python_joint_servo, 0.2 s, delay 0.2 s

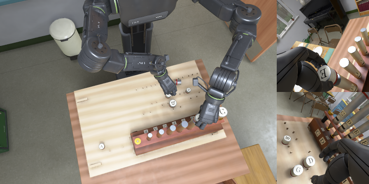R joints 110 16 -129 120 43 -49 100, 443 18 144, 0 0 -100, 87 49 0, 40, tips 12 13 104, 20 65 105, 6 66 105, -8 34 55, -18 33 50. L joints 102 24 -92 72 86 -61 22, 652 53 330, 0 0 -100, -87 49 0, 29, tips 13 -18 104, 20 -60 105, 5 -59 105, -8 -36 47, -18 -35 43. Torso joints 874. Base. Camera 753 -219 1133, -32 8 -94, 27 96 -1
right.servo_j([1.914, 0.281, -2.244, 2.098, 0.755, -0.848, 1.739])
right.gripper.move(0.040)
right.move_thumb(0.012, 0.013, 0.104)
right.move_index(0.020, 0.065, 0.105)
right.move_middle(0.006, 0.066, 0.105)
right.move_ring(-0.008, 0.034, 0.055)
right.move_little(-0.018, 0.033, 0.050)
left.servo_j([1.775, 0.424, -1.602, 1.264, 1.507, -1.064, 0.376])
left.gripper.move(0.029)
left.move_thumb(0.013, -0.018, 0.104)
left.move_index(0.020, -0.060, 0.105)
left.move_middle(0.005, -0.059, 0.105)
left.move_ring(-0.008, -0.036, 0.047)
left.move_little(-0.018, -0.035, 0.043)
torso.move(0.874)
base.move(0.000, 0.000, 0.000)

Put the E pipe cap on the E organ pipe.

right.move_ring(-0.008, 0.033, 0.055)
left.servo_j([1.734, 0.438, -1.609, 1.290, 1.478, -1.024, 0.396])
left.gripper.move(0.014)
left.move_thumb(0.016, -0.053, 0.090)
left.move_index(0.017, -0.040, 0.099)
left.move_middle(0.005, -0.041, 0.098)
left.move_ring(-0.009, -0.036, 0.047)
